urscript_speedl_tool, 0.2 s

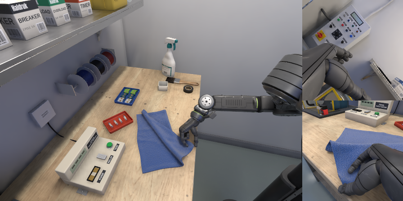R 152 591 411, 7 79 -61, -99 1 -11, 21, tips 14 8 105, 14 46 102, 5 37 55, -8 34 49, -18 34 45. L 60 194 -206, -55 -17 81, 82 7 57, 81, tips 13 10 103, 18 -89 104, 3 -89 105, -11 -90 102, -24 -88 86. Camera 1501, -1 63 77, 100 2 0

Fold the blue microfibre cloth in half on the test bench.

speedl(in_tool([0.001, 0.003, -0.006, 0.00, 0.00, 0.00]), a=5) # right
rq_move(234) # right
set_thumb([0.000, 0.000, 0.000]) # right
set_index([0.000, 0.000, 0.000]) # right
set_middle([0.000, 0.000, -0.008]) # right
set_ring([0.000, 0.000, 0.000]) # right
set_little([0.000, 0.000, 0.000]) # right
speedl(in_tool([0.000, 0.000, 0.000, 0.00, 0.00, 0.00]), a=5) # left
rq_move(0) # left
set_thumb([0.000, 0.000, 0.000]) # left
set_index([0.000, 0.000, 0.000]) # left
set_middle([0.000, 0.000, 0.000]) # left
set_ring([0.000, 0.000, 0.000]) # left
set_little([0.000, 0.000, 0.000]) # left
